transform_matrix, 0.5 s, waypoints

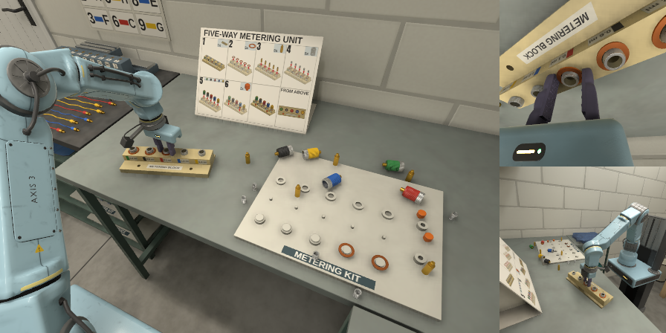R 581 226 53, -1 0 -100, 0 100 0, 33. Base. Camera 118 -313 599, 63 33 -70, 42 -91 -5
matrix: -1.000 0.002 -0.015 0.581 0.002 1.000 0.003 0.226 0.015 0.003 -1.000 0.053; gripper: 0.033
base: 0.000 0.000 0.000

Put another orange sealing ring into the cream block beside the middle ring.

matrix: -1.000 0.002 -0.015 0.581 0.002 1.000 0.003 0.227 0.015 0.003 -1.000 0.054; gripper: 0.048
